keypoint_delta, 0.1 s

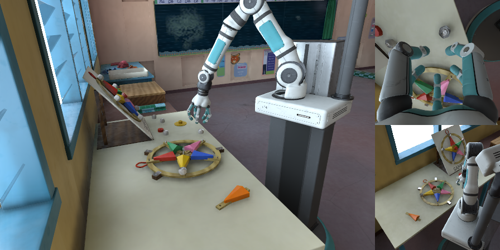R 40 495 1329, -18 98 9, 37 15 -92, 62, tips 0 -39 146, 37 -12 147, 23 31 147, -23 31 146, -37 -12 146. Base. Camera 610, -2 37 93, 100 5 0

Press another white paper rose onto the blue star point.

R501520536514504495509499502t500501500i500500500m500500500r500500500l500500500 B500500500
